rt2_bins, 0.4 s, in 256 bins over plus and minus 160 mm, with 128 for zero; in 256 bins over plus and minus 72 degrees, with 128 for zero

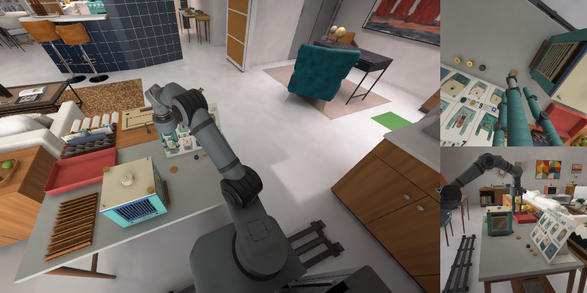R 636 159 244, -1 1 -100, -93 36 1, 46. Base. Camera 13 140 874, 62 -25 -74, -37 -93 0

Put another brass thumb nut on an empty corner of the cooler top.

0 151 72 87 127 127 175 163 128 128 128
